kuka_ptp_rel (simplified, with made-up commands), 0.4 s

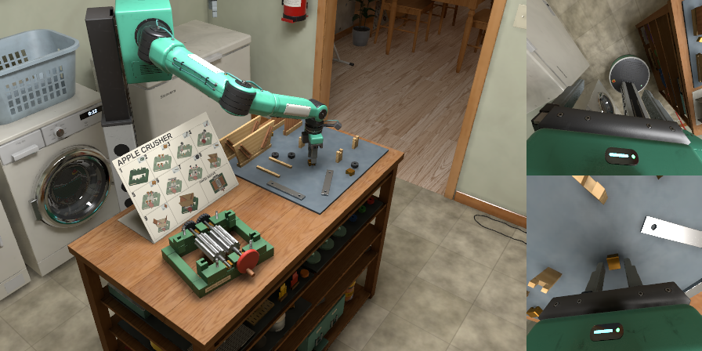R joints 72 54 -98 79 -97 66 29, 625 -428 45, 0 0 -100, -5 -100 0, 37. L joints 109 68 -79 137 -63 104 -107, 352 279 429, -1 0 -100, 0 -100 0, 110. Torso joints 794. Base. Camera 69 -2018 1138, 18 80 -58, 98 -22 0

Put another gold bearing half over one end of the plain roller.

R: PTP_REL {A1 -0.92, A2 -0.54, A3 -0.07, A4 -0.99, A5 -0.16, A6 -0.93, A7 -0.31}
